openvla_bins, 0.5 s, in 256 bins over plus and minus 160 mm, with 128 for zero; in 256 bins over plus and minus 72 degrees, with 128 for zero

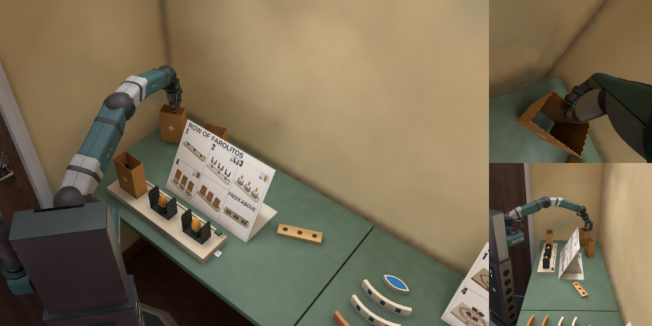R -298 -230 2067, -4 83 55, 25 -53 81, 0, tips 15 40 124, 24 53 125, 7 53 125. Base. Camera 1451, 2 -71 -70

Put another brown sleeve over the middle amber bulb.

128 121 120 128 128 128 0 128 125 129 128 129 128 128 129 128 128 128 128
